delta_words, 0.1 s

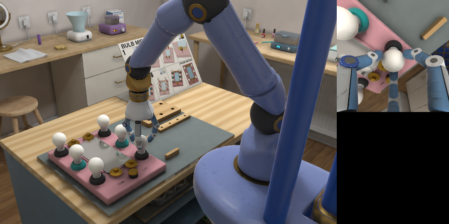R -83 594 947, 0 100 0, 83 0 -55, 42, tips 0 -30 146, 27 14 147, -23 15 147. Base. Camera 696, 0 46 89, 100 -1 0

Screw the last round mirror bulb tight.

R up 2 tipaway 0 open 8t500494500i504503500m494503500 B500500500
